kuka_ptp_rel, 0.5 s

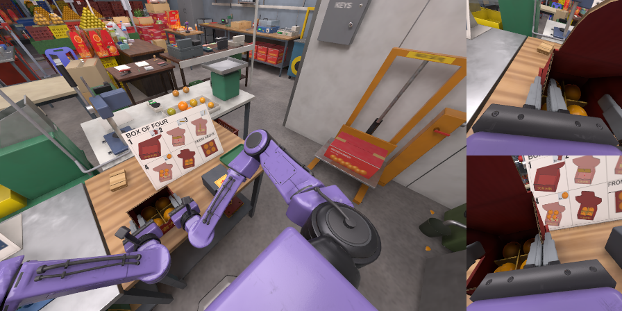R joints 86 24 51 119 -46 110 90, 507 -53 902, 97 8 -22, 8 -100 -2, 6. L joints 104 15 44 124 -18 113 102, 493 87 913, 92 11 -37, 13 -99 2, 16. Torso joints 761. Base. Head -38 46. Camera 113 -50 1478, 54 -43 -72, -62 -79 0

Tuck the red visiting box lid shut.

R: PTP_REL {A1 -0.04, A2 0.04, A3 0.03, A4 -0.05, A5 0.04, A6 -0.11, A7 0.04}
R: GRIP(0.3)
L: PTP_REL {A1 5.98, A2 -4.16, A3 4.92, A4 8.04, A5 7.16, A6 8.97, A7 -7.35}
